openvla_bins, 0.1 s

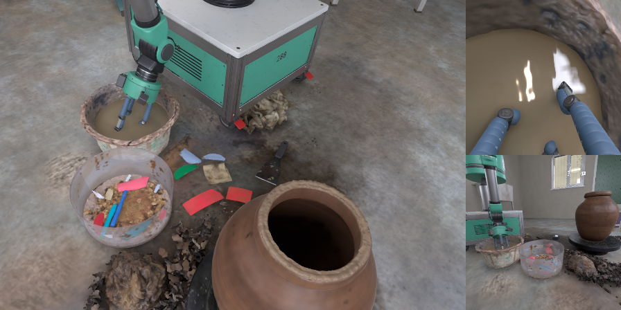R -341 -60 1105, -41 86 31, -45 11 -89, 48. Camera 855, 10 -66 -74

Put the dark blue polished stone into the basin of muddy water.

128 128 128 128 128 128 116
